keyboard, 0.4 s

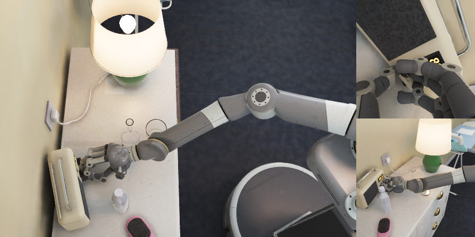R -228 1348 408, -94 25 -23, -34 -81 48, 19, tips 0 -42 178, 30 -20 143, 0 0 169, -30 -20 143. Camera 1423, 7 91 42, 100 -8 0

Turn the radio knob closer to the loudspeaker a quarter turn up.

> a1 f3 w3 k12 e3 l6 x15
